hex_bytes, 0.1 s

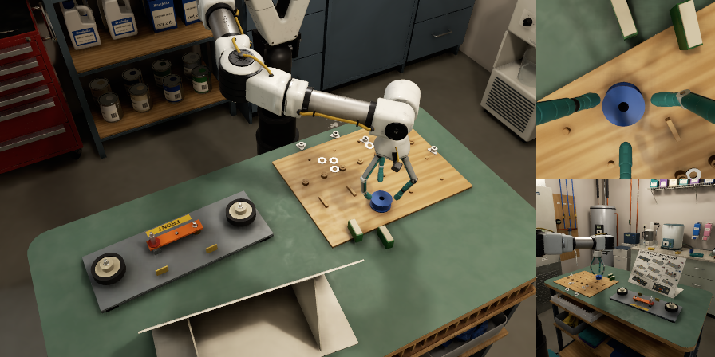R 275 1001 890, 0 100 0, -84 0 54, 66, tips 0 -39 199, 34 20 199, -34 20 199. Base. Camera 1066, -2 73 68, 100 2 0

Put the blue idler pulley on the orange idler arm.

7F67FA84E8008008009F1800800800800800800800800800800800800
